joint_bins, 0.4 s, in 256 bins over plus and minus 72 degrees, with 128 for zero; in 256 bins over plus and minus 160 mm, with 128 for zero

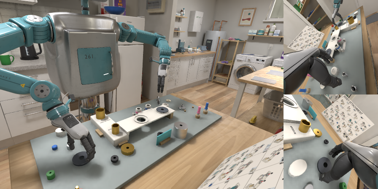R joints 67 64 -89 109 41 -43 50, 480 -281 48, 1 1 -100, 97 26 1, 71, tips 15 4 125, 24 90 126, 6 90 125. L joints 52 79 -65 127 77 -44 -4, 384 258 122, 1 -1 -100, -64 77 -2, 66, tips 15 -6 125, 24 -87 126, 6 -87 126. Torso joints 372. Base. Camera 898 -439 436, -63 67 -39, 71 70 5

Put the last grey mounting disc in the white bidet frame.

126 126 128 125 126 130 129 190 128 128 128 128 128 128 128 128 128 128 128 128 128 128 128 128 175 128 128 128 128 128 128 128 128 128 128 128 128 128
